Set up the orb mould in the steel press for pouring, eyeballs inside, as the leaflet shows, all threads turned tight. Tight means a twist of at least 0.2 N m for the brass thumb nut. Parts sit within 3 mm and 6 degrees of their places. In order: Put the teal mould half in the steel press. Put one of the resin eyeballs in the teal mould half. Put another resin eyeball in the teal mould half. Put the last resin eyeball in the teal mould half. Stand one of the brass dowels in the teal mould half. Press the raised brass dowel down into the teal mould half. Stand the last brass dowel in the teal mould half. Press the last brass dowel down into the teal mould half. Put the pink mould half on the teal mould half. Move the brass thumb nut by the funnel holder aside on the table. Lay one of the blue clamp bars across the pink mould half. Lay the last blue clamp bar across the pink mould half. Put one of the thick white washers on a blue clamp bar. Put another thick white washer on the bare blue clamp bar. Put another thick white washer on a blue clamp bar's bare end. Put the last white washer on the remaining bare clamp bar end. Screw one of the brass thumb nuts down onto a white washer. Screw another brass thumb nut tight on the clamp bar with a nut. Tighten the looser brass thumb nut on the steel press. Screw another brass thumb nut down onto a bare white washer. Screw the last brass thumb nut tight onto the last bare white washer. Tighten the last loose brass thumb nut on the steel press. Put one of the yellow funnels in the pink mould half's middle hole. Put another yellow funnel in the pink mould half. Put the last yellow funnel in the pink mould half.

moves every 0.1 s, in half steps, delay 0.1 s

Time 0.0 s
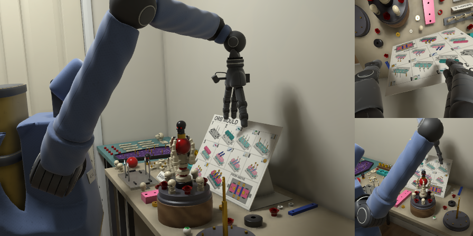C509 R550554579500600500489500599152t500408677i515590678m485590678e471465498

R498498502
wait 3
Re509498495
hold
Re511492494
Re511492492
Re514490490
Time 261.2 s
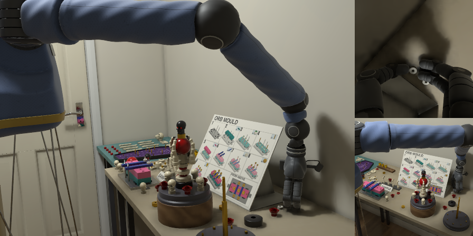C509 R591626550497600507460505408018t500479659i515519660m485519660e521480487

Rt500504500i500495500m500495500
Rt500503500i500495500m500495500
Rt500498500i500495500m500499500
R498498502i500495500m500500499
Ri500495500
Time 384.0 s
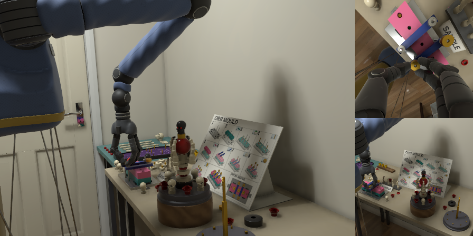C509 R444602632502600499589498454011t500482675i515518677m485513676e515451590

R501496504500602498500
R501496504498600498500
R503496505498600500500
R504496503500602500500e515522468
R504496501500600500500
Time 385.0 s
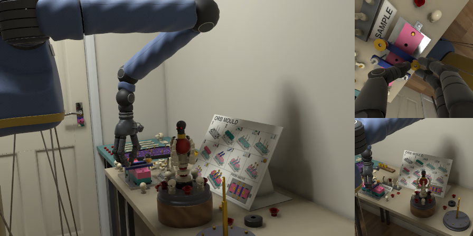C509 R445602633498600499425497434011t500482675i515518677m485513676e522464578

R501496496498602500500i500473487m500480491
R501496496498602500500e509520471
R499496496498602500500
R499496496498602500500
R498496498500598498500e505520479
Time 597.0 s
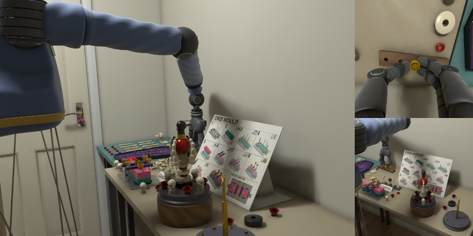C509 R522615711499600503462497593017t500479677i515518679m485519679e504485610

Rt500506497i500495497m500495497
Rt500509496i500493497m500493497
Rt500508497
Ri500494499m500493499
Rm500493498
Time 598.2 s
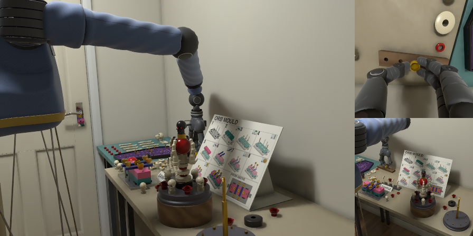C509 R522615711499600503462497593014t500480675i515517678m485517678e504485610

R498482498
R498474500500502500500
R494472499
R483474489500504500500
R467480479500506500500
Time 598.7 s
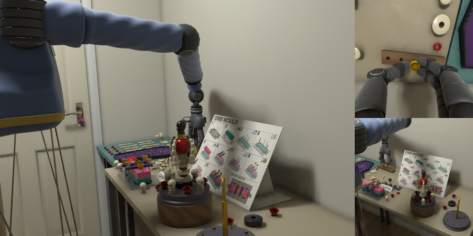C509 R521609710499600503464497593014t500480675i515516678m485517678e506482607

R443484465500510500500e522490463
R422486454500514500500
R410484444500516502500
R406486441500516502500
R404484439500518502500e523504455
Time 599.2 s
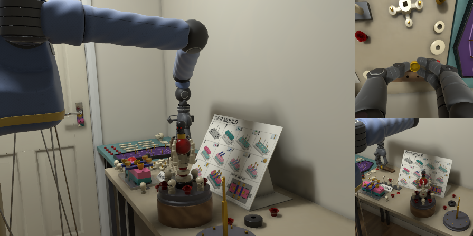C509 R501606697500600504476496597014t500480675i515516678m485517677e514481594

R406484439498518502500
R408482437498518502500
R408478437498518502500
R409476435500516502500e513502468
R411472436500516502500e509474483
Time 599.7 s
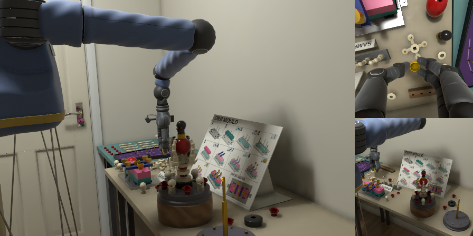C509 R480602682500600505491495599014t500480675i515516678m485517677e518481585

R413472432498518502500e507454491
R416470430498518502500e505462493
R422472429498516502500
R430472431498516502500e506474487
R448482433498514502500e505456491
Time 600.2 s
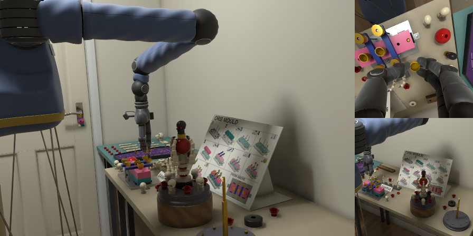C509 R458594664501600505506495600014t500480675i515516678m485517677e520474581

R464490444498510502500e506464489
R480502460498506502500
R491506478498504502500
hold
hold
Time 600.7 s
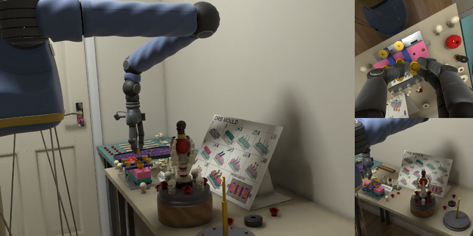C509 R452594652501600505513495599014t500480675i515516678m485517677e521468579

hold
hold
hold
R498498500
hold
hold
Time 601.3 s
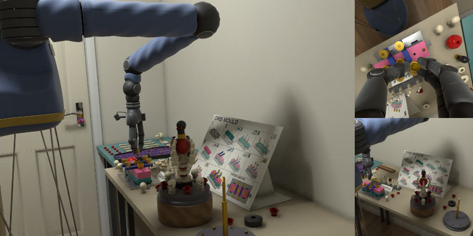C509 R452594652501600504513496599014t500480675i515516678m485517677e521468579

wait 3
R498500502
hold
hold
R496498501
hold
hold
R491500503
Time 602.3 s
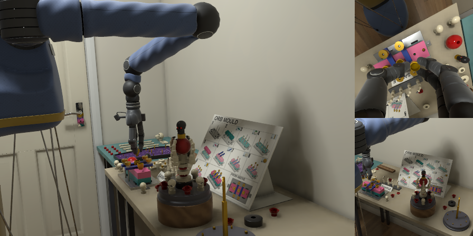C509 R452594652501600504513496599014t500480675i515516678m485517677e521469579

R483504505
R477514507
R477522505502500498500
R486524502
R494522501
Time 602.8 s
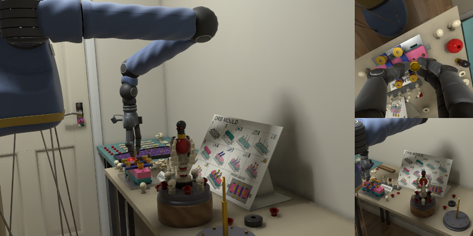C509 R448598653501600505513495599014t500480675i515516678m485517677e520472582

R498514502
R498508502
R498504502
hold
hold
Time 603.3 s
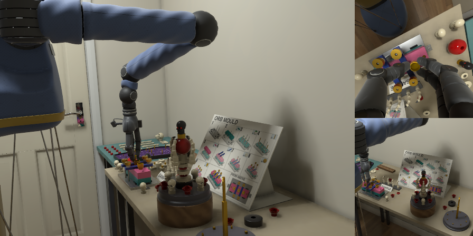C509 R448601653501600505513495599014t500480675i515516678m485517677e520475582

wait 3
R498500502
R498502502
R498504502
R498504500
R496504499
hold
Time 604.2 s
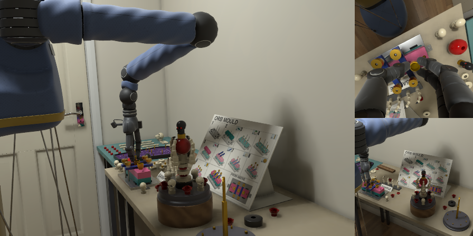C509 R448602654501600505513495599014t500480675i515516678m485517677e520476582

R498502502
R498502502
R498502502
R498500500
hold
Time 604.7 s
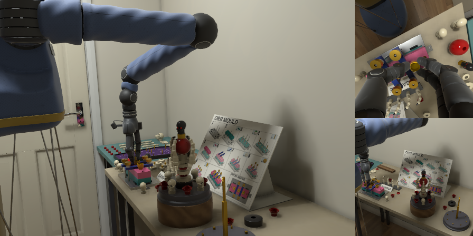C509 R448603654501600505513495599014t500480675i515516678m485517677e520477582

hold
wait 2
Rt500503499i500497499m500497499
Rt500499500i500499500m500499500
Rt500498500i500502500m500502500
Rt500498500i500503500m500503500
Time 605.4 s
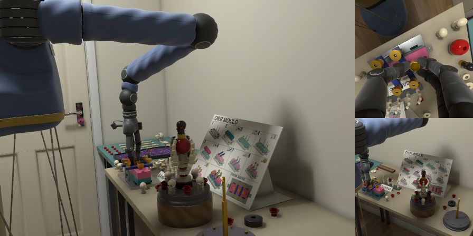C509 R448603653501600505513495599016t500479676i515517678m485518678e520477582

Rt500498500i500504500m500503500
hold
Ri500504500m500503500
hold
Rt500499500
Ri500502500
Rt500499500m500501500
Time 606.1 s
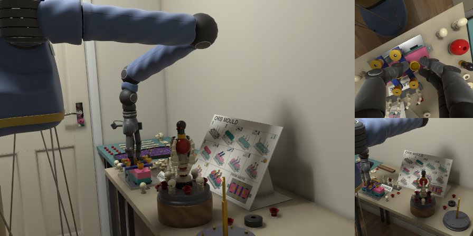C509 R448603653501600505513495599025t500476676i515523678m485523678e520477582

Rt500499501
hold
R498492502
R498478502
R498464502t500491500i500509500m500509500e503472496
R498452502500498500500t500483500i500517500m500517500e503458496
R507448497498488500500t500479500i500521500m500521500
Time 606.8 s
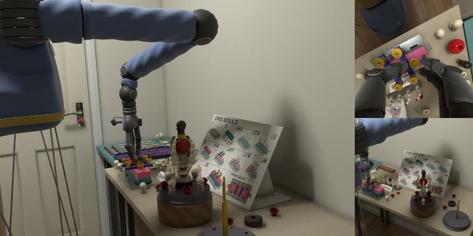C509 R448597653501600505513494599040t500468677i515530678m485530678e520471582

R524450490496474501500
R537450483496462501500
R545440481496452499500i500503500
R547440481496452499500
R541456482494460499500
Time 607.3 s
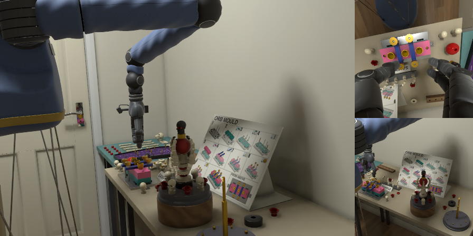C509 R457584649500600503482497598070t500453677i515545678m485545678e522460574

R533478485496470499500e502468476
R520498491496480499500e502488486
R511506496498488500500e501500492
Re501504496
hold
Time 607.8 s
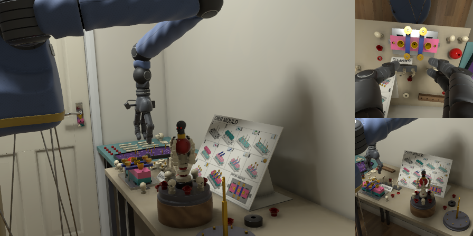C509 R463581646500600500462500592070t500453677i515545678m485545678e523453569

hold
hold
hold
hold
hold
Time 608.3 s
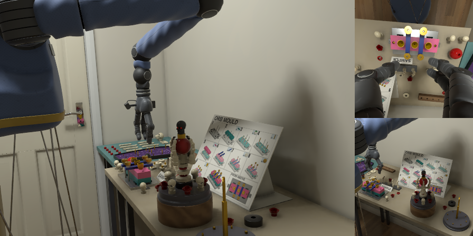C509 R463581646500600500462500593070t500453677i515545678m485545678e523452569

hold
hold
hold
hold
hold
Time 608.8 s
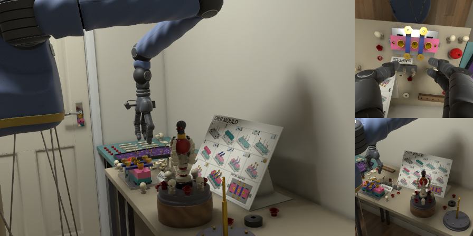C509 R463581646500600500462500593070t500453677i515545678m485545678e523452569

done
